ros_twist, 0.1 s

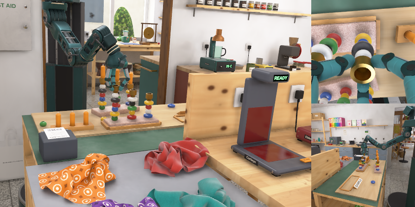R 478 420 197, 0 0 -100, -7 -100 0, 28, tips 0 -22 153, 19 11 152, -20 11 153. Base. Camera 1950 678 525, -97 -5 -26, -7 100 6

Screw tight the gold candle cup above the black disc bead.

twist: {linear: {x: -0.002, y: -0.005, z: -0.001}, angular: {x: 0.00, y: 0.01, z: -1.13}}
gripper: {position: 0.015}
thumb: {thumb_x: 0.000, thumb_y: -0.049, thumb_z: 0.019}
index: {index_x: 0.039, index_y: 0.030, index_z: 0.029}
middle: {middle_x: -0.060, middle_y: 0.040, middle_z: 0.030}
cmd_vel: {linear: {x: 0.000, y: 0.000}, angular: {z: 0.00}}
